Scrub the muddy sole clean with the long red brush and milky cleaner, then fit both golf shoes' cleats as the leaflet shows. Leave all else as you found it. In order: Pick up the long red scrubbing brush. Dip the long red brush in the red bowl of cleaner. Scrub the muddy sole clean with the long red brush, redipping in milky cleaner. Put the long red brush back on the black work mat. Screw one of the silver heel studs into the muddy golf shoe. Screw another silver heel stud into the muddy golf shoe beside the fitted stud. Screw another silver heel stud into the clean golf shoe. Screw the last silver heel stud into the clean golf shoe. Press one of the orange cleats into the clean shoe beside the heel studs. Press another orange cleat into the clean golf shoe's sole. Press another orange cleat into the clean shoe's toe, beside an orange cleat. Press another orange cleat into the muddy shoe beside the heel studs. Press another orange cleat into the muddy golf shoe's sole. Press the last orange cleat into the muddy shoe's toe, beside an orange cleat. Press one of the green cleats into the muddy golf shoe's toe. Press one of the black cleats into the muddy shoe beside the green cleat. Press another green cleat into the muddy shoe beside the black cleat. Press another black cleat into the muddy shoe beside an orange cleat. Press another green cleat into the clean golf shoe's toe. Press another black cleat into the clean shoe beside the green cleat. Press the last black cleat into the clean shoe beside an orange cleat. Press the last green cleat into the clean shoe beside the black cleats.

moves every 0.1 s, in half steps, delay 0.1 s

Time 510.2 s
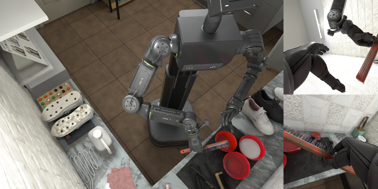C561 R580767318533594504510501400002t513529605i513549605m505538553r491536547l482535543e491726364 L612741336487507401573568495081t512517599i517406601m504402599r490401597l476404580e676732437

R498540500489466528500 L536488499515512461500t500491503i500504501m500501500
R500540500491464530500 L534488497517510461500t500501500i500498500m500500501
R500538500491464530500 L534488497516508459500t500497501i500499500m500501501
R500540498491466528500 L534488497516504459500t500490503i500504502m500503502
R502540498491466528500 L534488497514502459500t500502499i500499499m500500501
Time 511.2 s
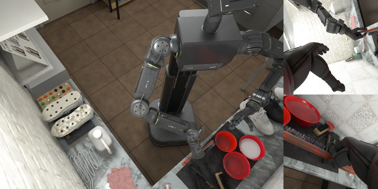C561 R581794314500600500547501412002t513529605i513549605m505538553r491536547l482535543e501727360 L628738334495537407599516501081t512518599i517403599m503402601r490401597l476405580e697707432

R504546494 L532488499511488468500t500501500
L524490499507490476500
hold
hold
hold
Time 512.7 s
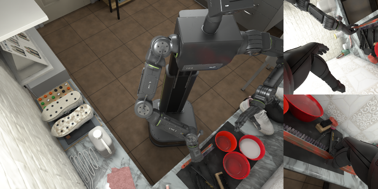C561 R581800313501600501547500412002t513529605i513549605m505538553r491536547l482535543e504729361 L633736334507541409600500508081t512519599i517403600m503402601r490401597l476405580e698704432

R500554502511490486500
R500558502511490484500
R500552502
R498542500504496492500
R498530500
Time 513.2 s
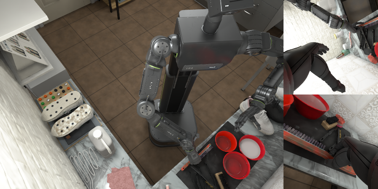C561 R582812313509599508552502415002t513529605i513549605m505538553r491536547l482535543e508731362 L633736334507542409600500508081t512519599i517403600m503402601r490401597l476405580e698704432

R498520502
R498510502
Rt502518493i503484493
Rt501506498i501494498
Rt500499500i500501500
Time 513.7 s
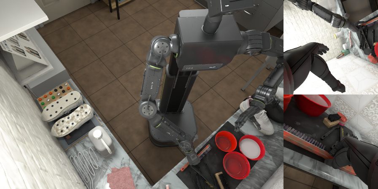C561 R582814313510599508553501415002t513529605i513550605m505538553r491536547l482535543e509732362 L633736334507541409600500508081t512519599i517403600m503402601r490401597l476405580e698704432

Rt500498500i500501500
Ri500501500
Rt501498500i500502500
Rt500495500i499506500m500500501r500499501l500500501
Rt500492500i499510500m500501503r500499504l501498502
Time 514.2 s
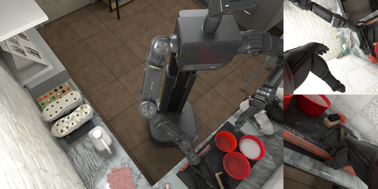C561 R582814313510599508553501415007t513525605i513553605m505538553r491536547l482535543e509732362 L633736334507541409600500508081t512519599i517403600m503402601r490401597l476405580e698704432

Rt500494500i500508500m500500504r500499503l500498504
Rt500497500i500506500m500499507r500498503l500499503
Ri500502500r500499504l500500502
Ri500499500r500499504l500500501
Ri500499500m500500502l500500501
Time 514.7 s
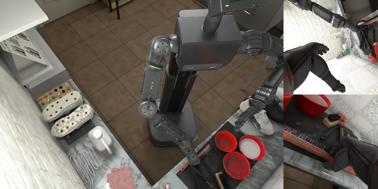C561 R582814313510599508553501415017t513520605i513561605m505537560r491534553l482533547e509732362 L633736334507541409600500508081t512519599i517403600m503402601r490401597l476405580e698704432

Rr500500502l500500501
Ri500499500l501500501
Rm500500501l501500501
Rl501500501
Rl500500501
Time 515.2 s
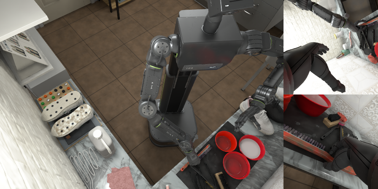C561 R582814313510599508553501415016t513520605i513560605m505537562r492534555l482533548e509732362 L633736334507541409600500508081t512519599i517403600m503402601r490401597l476405580e698704432

Ri500499500l500500502
R498490502
R498472502
R496444506e467478485
R492412512500500500500
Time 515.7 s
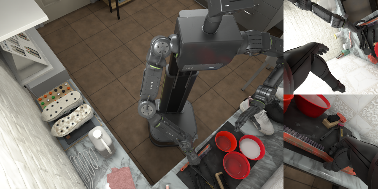C561 R582810313510599508553501415016t513520605i513559605m505537562r492534555l482533550e507731362 L633736334507541409600500508081t512519599i517403600m503402601r490401597l476405580e698704432

R487388519
R481372527
R471366525
R457366522498500500500e424442491
R440372512496498500500t500499500 L498500502
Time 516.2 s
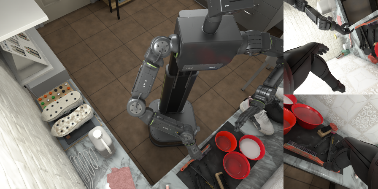C561 R577785317510599507552501415016t513520605i513559605m505537562r492534555l482533550e492722360 L633736334507541409600500508081t512519599i517403600m503402601r490401597l476405580e698704432

R424380503492498500500
R412388493488496500500i500501500
R403394488486496501500
R399398484486496501500t500499500
R397398484486498499500
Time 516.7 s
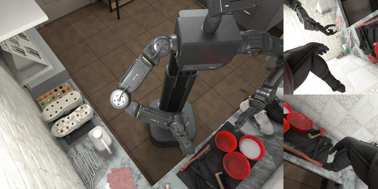C561 R559761316509600498554493416017t513519605i513560606m505537562r492534555l482533550e473708363 L633736334507541409600500508081t512519599i517403600m503402601r490401597l476405580e698705432

R397400484486498499500
R397400482484498499500
R403406484486498501500
R415416485488498500500
R438438490492498500500
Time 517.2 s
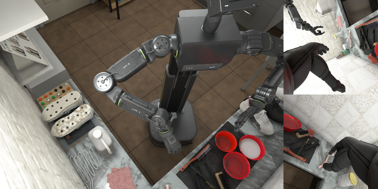C561 R539742312510599488555485418018t513518605i513560606m505537562r492534555l482533550e458692375 L633736334507541409600500508081t512519599i517403600m503402601r490401597l476405580e698705432

R466464493
R486486499
hold
hold
hold
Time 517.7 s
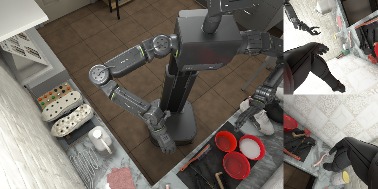C561 R534737310510599486556483419018t513518605i513560606m505537562r492534555l482533550e455689378 L633736334507542409600500508081t512519599i517403600m503402601r490401597l476405580e698705432

hold
hold
B500498498
B501493491
L498498502 B502484481
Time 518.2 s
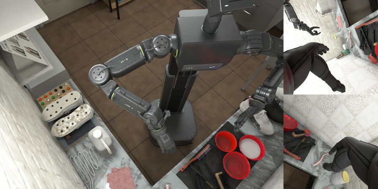C561 R533737311509599486555483418018t513518605i513560606m505537562r492534555l482533550e454689379 L631736333506541409600500507081t512519599i517403600m503402601r490401597l476405580e697705430

B503475470
B503467460
B504460450
B504453442
R498498504498500500500 B504448435
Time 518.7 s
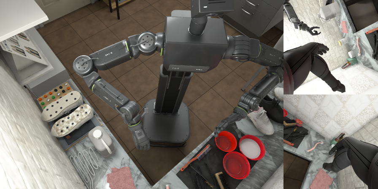C561 R496737316507599485541483410018t513518605i513560606m505537562r492534555l482533550e429689396 L597736323492541409600500491081t512519599i517403600m503402601r490401597l476405580e677705409

B504443429
B505438424
B505435421
B504433418
B504433417
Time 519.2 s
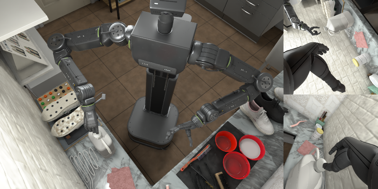C561 R434737340503599483515483403018t513518605i513560606m505537562r492534555l482533550e392689435 L533737318467542415593500464081t512519599i517403600m503402601r490401597l476405580e634705379

L502498506500500500500 B504433418
B504435420
B504438423
B505442428
B505446434
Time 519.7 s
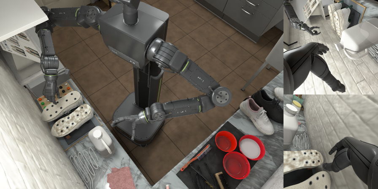C561 R379737382498598483487482402018t513518605i513560606m505537562r492534555l482533550e366689485 L468736333445542428579500439081t512519599i517403600m503402601r490401597l476405580e583704362

B504452441
B503458449
B503466458
L508498500 B503474467
B502483477
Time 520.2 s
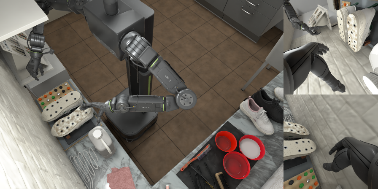C561 R353737415495598483470482406018t513518605i513560606m505537562r492534555l482533550e358689518 L431736351433542439567499426081t512519599i517403600m503402601r490401597l476405580e550704359

B501491489
hold
hold
hold
hold
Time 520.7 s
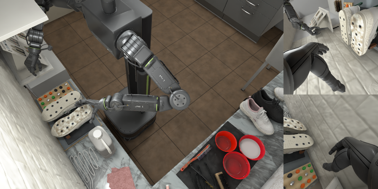C561 R351737417494598484468483407018t513518605i513560606m505537562r492534555l482533550e357689522 L428736352432542440566500425081t512519599i517403600m503402601r490401597l476405580e546704359

hold
R516522507502502498500 L507516528494500506500
R536544511506504498500 L518534555488500512500
R561572516510508496500 L529556587483500519500
R573588521514510495500 L534568605479500523500
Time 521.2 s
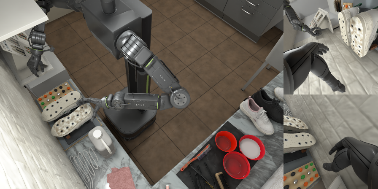C561 R355743419495599487466486407018t513518605i513560606m505537562r492534555l482533550e358692521 L430741359429535438566500425081t512519599i517403600m503402601r490401597l476405580e549712369

R577600523514512493500 L534578615477500525500
R573606523514512493500 L530586615477500527500
R561614522512510494500 L522598605477500525500
R549620518 L512610594479500525500
R535626519506504498500e519556485 L499622574481500521500
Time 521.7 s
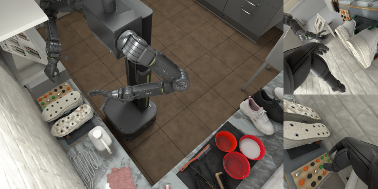C561 R369766424499600496458496409018t513518605i513560606m505537562r492534555l482533550e360704518 L436759382426510434566499425081t512519599i517403600m503402601r490401597l476405580e552726402

R525630517506504498500 L486630559485502519500
R519630517 L476634541487502515500
R517628515504502500500 L463628523489502514500e409570519
R515612513504502500500 L446594492
R512588512 L430554461496500504500
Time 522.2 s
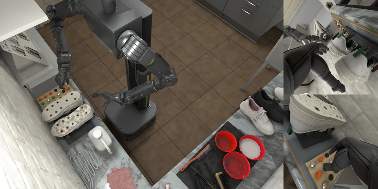C561 R373793427500600499457499410018t513518605i513560606m505537562r492534555l482533550e366716514 L430785390425493434566500425081t512519599i517403600m503402601r490401597l476405580e535740413

R508554508 L426518441
L430502439
L446496450
L463496465
L481496481
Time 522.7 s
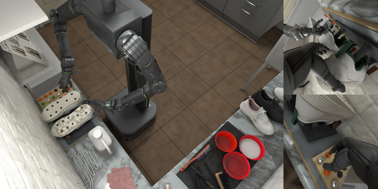C561 R374801428500600500456500410018t513518605i513560606m505537562r492534555l482533550e368720513 L416787379425493434566500425081t512519599i517403600m503402601r490401597l476405580e524746405

hold
hold
L500498500
Lt500497502i500504502m500504502r500503502l500502501
Lt500491504i500509505m500510504r500508505l500507505
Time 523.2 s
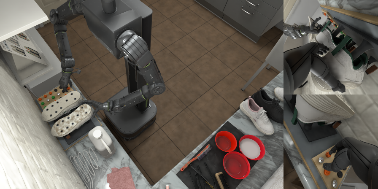C561 R374800428500600500456500410018t513518605i513560606m505537562r492534555l482533550e368720513 L415787378425493434566500425081t512519599i517403600m503403602r490402598l476405581e523746404

Lt500488505i500512505m500513503r500512505l500509507
Lt500487504i500512504m500512502r500513503l500510506
Li500511502m500510501r500512501l500509505
Lt500504499i500510501m500512501r500512500l500509504
Lt500508497i500506500m500506500r500510500l500505502
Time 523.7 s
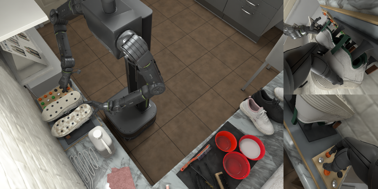C561 R374800428500600500456500410018t513518605i513560606m505537562r492534555l482533550e368720513 L415787378425493434566500425073t513506604i517420606m503420605r490420602l477421590e523746404

Lm500505500r500505500
Li500503500m500499500r500499500
Lt500495502i500501500m500501500r500501500l499500500
Lt500481504i500508500m500505499r500502500
Lt501467504i500514500m500509499r500504500l500501500
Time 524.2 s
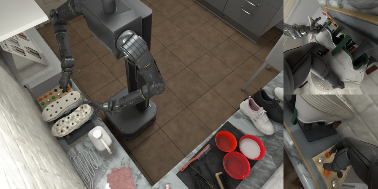C561 R374800428500600500456500410018t513518605i513560606m505537562r492534555l482533550e368720513 L415787378425493434566500425071t513509603i517426606m503425605r490424602l477426592e523746404

Lt501465502i500516499m500510499r500505500
Lt500464501i500518497m500516498r500506500l500501500
Lt500462501
hold
L502500500l500499500
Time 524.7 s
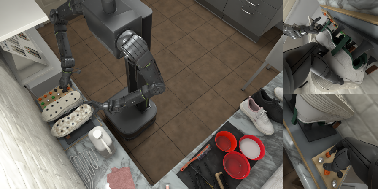C561 R374800428500600500456500410018t513518605i513560606m505537562r492534555l482533550e368720513 L415787378425493434566500425065t514507604i518431605m503427605r489425602l477428592e523746404

hold
Lt499461501
hold
hold
hold
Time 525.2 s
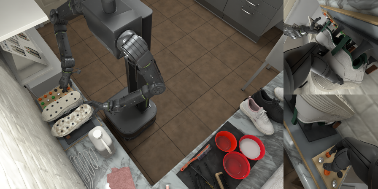C561 R374800428500600500456500410018t513518605i513560606m505537562r492534555l482533550e368720513 L415787378425493434566500425066t513506605i518430605m503426605r489424602l477426592e523746404

Lt499463500r501506500l500501500
R502500498
hold
hold
R500498500 Ll500502500
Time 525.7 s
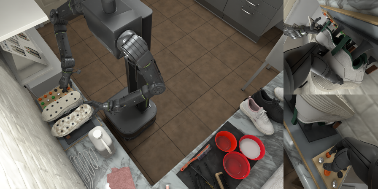C561 R374801428500600500456500410018t513518605i513560606m505537562r492534555l482533550e368720513 L415787378425493434566500425065t513506604i518430605m503426606r490424602l477427592e523746404

hold
hold
R506516498
R508530496 Ll500503501
R508540496
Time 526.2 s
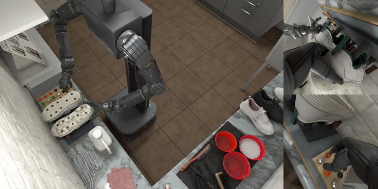C561 R374803427500600500456500410018t513518605i513560606m505537562r492534555l482533550e369721512 L415787378425493434566500425065t513506604i518430605m503426606r490425602l477427592e523746404

R506538498
R504530500 Lt498463500l501502500
R504520500
R502512500
hold
